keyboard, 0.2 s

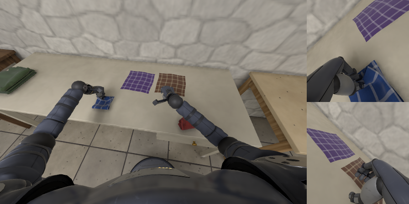R 72 576 461, -6 94 33, -16 -34 93, 40, tips 15 19 125, 21 74 126, 4 74 125, -13 74 121, -28 77 109. L -384 625 477, -2 100 -10, -15 -10 -98, 0, tips 14 -39 125, 22 -49 125, 5 -49 125, -12 -47 122, -28 -49 109. Base. Head -5 55. Camera 1453, 0 82 57, 100 0 0

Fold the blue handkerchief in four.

L> f3 w4 i5 l1
